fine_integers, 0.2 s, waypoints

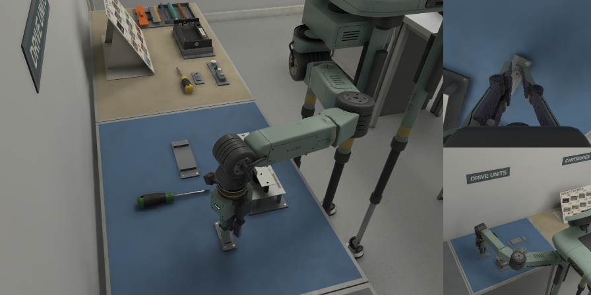R 634 460 53, 0 0 -100, 90 44 -1, 16. Base. Camera 831 999 814, -23 -72 -66, -96 28 2
63413,46037,5308,-16678,-26605,98,1600,0,0,0

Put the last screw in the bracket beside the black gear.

63484,45962,5108,-16685,-26590,13,1600,4,4,3
